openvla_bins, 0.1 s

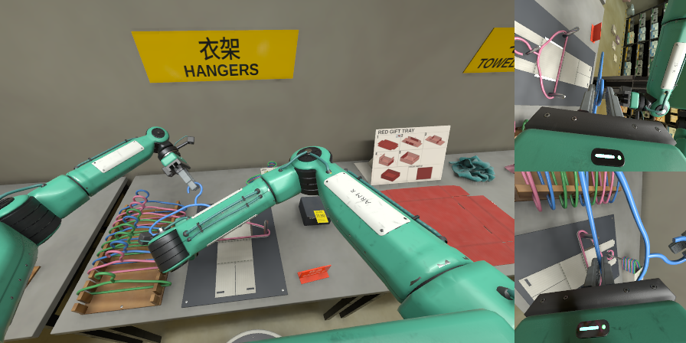R -200 195 607, -6 13 99, -9 -99 13, 6. L -215 50 631, 64 77 -5, 7 -13 -99, 22. Base. Camera 743, 0 -73 -68

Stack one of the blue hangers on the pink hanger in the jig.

128 128 128 128 128 128 0 127 127 128 128 128 128 50 128 128 128
